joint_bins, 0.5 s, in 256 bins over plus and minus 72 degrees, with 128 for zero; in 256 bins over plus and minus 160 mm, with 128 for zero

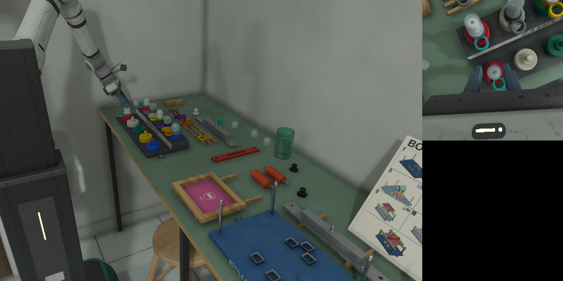R joints 38 41 107 -57 35 120, 436 -426 87, -16 -48 -86, -95 33 0, 37. Torso joints 527. Base. Camera -986 -26 631, 76 -46 -45, -50 -86 3

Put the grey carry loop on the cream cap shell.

149 131 97 186 135 40 112 128 128 128 128
